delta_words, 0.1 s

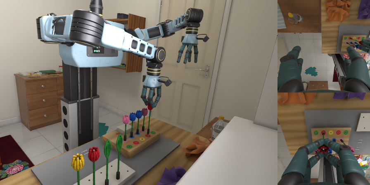R 73 253 735, 0 100 1, -65 1 -76, 0, tips 19 -4 131, 19 6 131, -19 5 131, -19 -6 131. L 265 60 918, 0 100 0, -65 0 -76, 112, tips 19 66 131, 19 -66 131, -19 -66 131, -19 66 131. Base. Camera 465, 2 27 96, 100 -7 0

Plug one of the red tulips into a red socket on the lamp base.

R left 1 down 6 open 1t500514492i500477487m500478487r500522488 L right 0 tipaway 0
